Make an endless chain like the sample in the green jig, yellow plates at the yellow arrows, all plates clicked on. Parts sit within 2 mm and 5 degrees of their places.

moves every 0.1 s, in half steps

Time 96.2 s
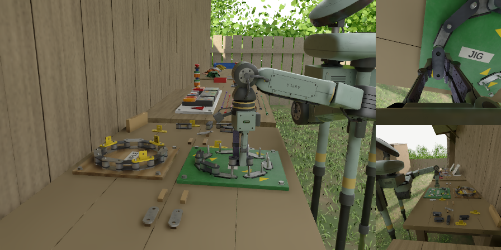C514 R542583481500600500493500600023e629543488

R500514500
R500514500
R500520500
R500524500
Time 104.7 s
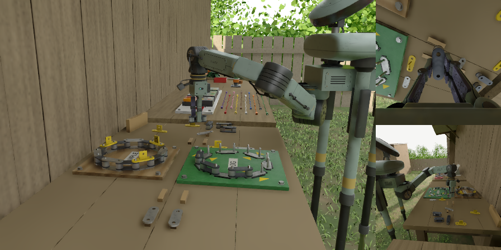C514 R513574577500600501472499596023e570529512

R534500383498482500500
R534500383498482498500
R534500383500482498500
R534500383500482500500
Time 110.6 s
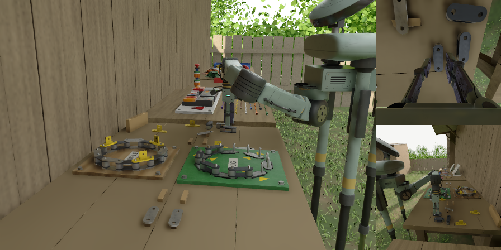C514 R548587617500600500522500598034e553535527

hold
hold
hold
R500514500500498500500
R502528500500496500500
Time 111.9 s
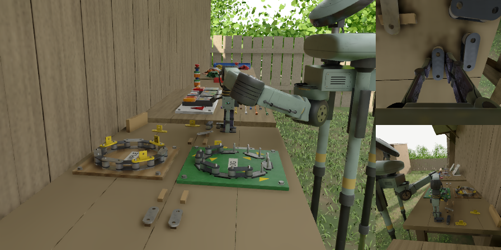C514 R548595617500600500520500598029e552538527

hold
hold
hold
hold
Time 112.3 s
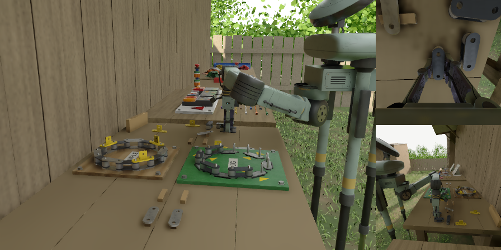C514 R548595617500600500520500598023e552538527

hold
hold
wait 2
R500480500
R500456498500496500500
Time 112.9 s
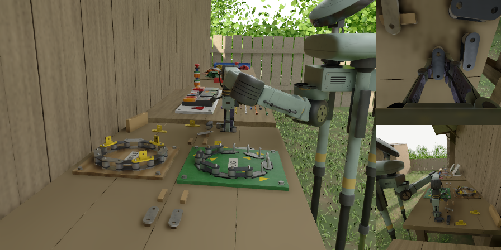C514 R548594617500600500520500598023e552537527

R500428484500488500500
R498414463500478500500
R497424432500472500500e550480448
R496446405498470500500
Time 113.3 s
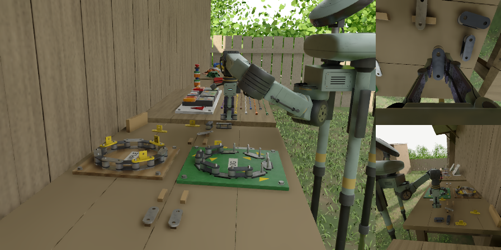C514 R547577609499600501505499600023e560531520

R498474389498472498500
R499490383500472500500
R501498382500470500500
R502502380498470500500e606518429
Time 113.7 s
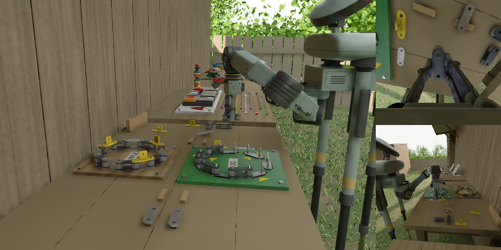C514 R547574584499600501484499599023e578536502

R504502378498472498500e618506440
R508500381498472500500e619504452
R512500382498470500500e627494464
R514500380498470500500e621500473
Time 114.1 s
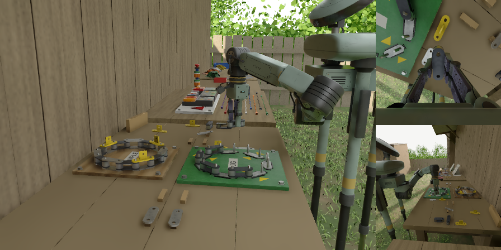C514 R549574558500600501463499593023e605537491

R514500382498470500500e616492486
R515500385498472500500e607490497
R519498385498472500500
R522498382498470500500e589500505
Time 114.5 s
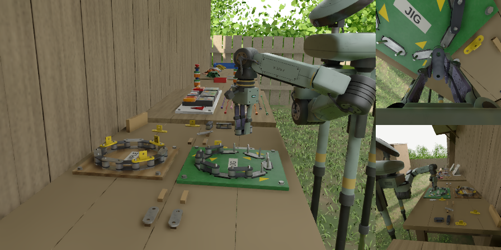C514 R552574533500600500443500582023e628537489

R523500384500470500500e585488514
R525500385498472500500e571494513
R529500388498472500500
R530502392498472500500
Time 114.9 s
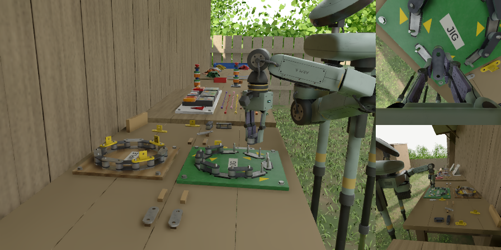C514 R558574508500600501427500568023e644537492

R526510409498476500500e539506509
R519518432498482500500e532484515
R508522465498490500500e520482513
R503520488e509496504
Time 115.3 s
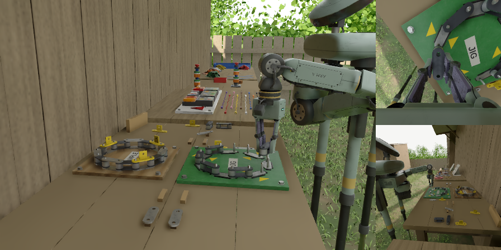C514 R563578492500600500418500557023e651536494

R500516500e504506499
R500510502e502506498
Re500502500
hold
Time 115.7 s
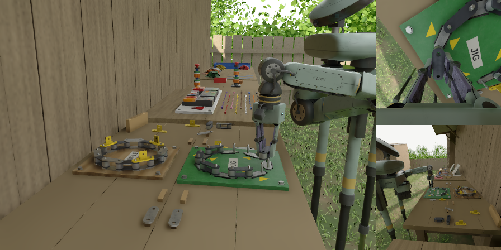C514 R563580493500600500418500557023e651537494

hold
hold
R498506500
R498512502
R498514502
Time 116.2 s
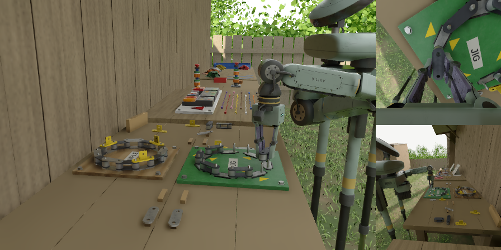C514 R562582493500600500418500557023e651538494

R500512500
R500512500
R500514500500498500500
R500520500
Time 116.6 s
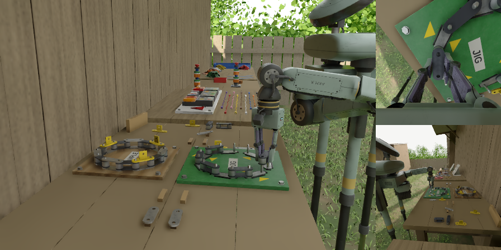C514 R562585493500600500417500556023e651539493

R500526500
R500524500
R500520500
R502516500
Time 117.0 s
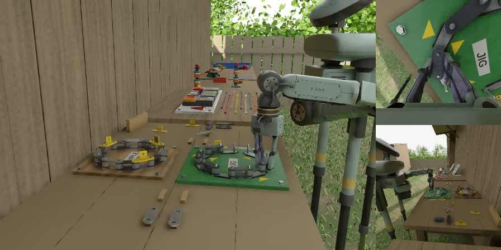C514 R562590493500600500417500556023e652541493

R500510500
hold
hold
R500502500
R500502500500500500511
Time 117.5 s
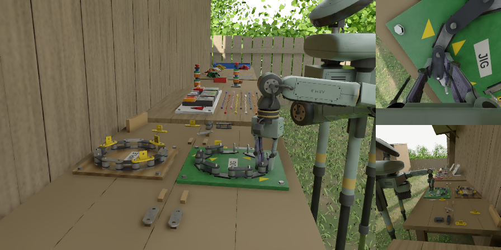C514 R562591493500600500417500556023e652542493

hold
hold
hold
hold
hold
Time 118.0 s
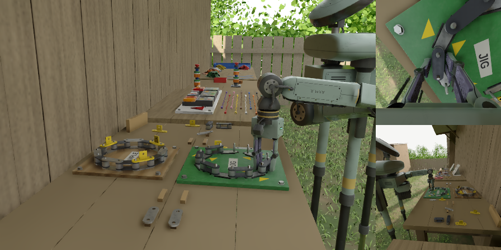C514 R562591493500600500417500556034e652542493

R500478500
R499456506500502500500
R491448531500510500500
R481448559500518500500
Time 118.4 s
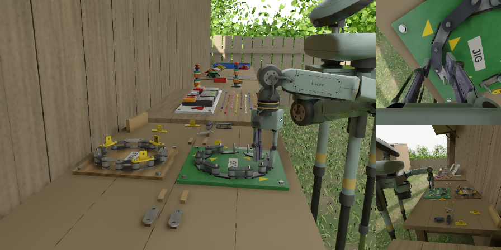C514 R562584495500600500419500559034e651538493

R471468588500522500500
R469488606500524500500
R469500614502526500500
R469500612502524500500
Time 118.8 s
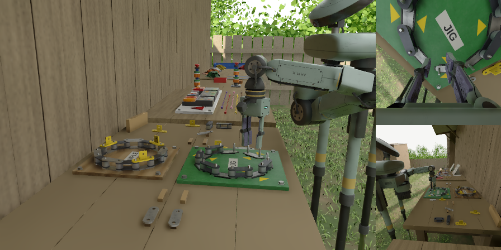C514 R555579516500600499431500572034e641533493

R472500617502524500500
R475500615502524500500e416498492
R476500618502526500500e402512489
R479502614502526498500e402498501
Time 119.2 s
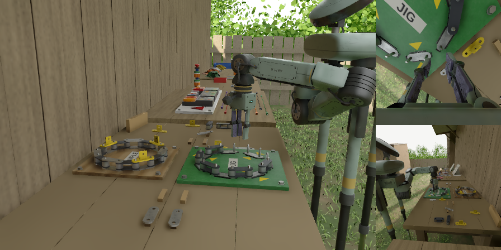C514 R549579542500600500445500584034e623532491

R481502617500526500500e402482515
R483500613500524500500e390500517
R486500618502524500500e384504524
R487500616502524500500e380508535
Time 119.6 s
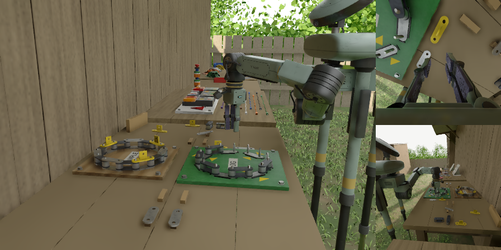C514 R546580567500600499462501593034e599530496

R491500615502524500500e380510545
R491500617502524500500e385502559
R493500617502524500500e382510570
R496500620502526500500e390508580
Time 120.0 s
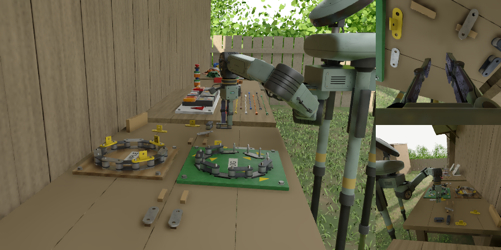C514 R544579593500600499480501598034e573531508

R499502616502524500500e413490587
R501500617502524500500e413500598
R501500615502524500500e415518600
R504504613502526500500e428512605
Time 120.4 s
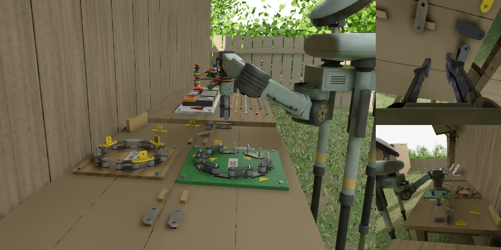C514 R544580618500600500499500600034e553531530

R505516591502522500500e453506584
R505526562502516500500
R501530531
R498524508
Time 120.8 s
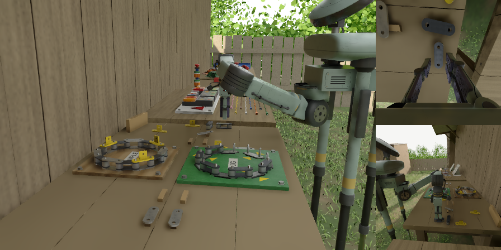C514 R545584633501600499511500599034e545533543

R500516500
R500510498
R498506500
hold
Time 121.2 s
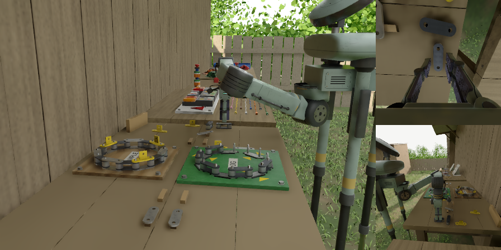C514 R545587633500600500511500599034e545534543

R500500500
hold
R500502500
R498514500
R498528500
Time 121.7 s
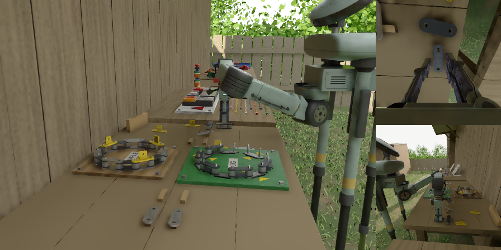C514 R545589633500600500511500599034e545534543

R498534502
R498534500
R500522500
R500512500
